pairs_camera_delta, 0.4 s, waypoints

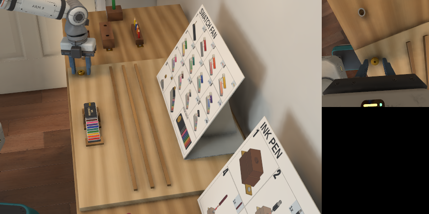R -277 -128 1744, 0 79 62, 100 6 -7, 42. Camera 1003, 0 -79 -61

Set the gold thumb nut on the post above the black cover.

position x=+0 y=+2 z=+2 rotation rx=+0.0 ry=+0.0 rz=-0.1 grip=-28
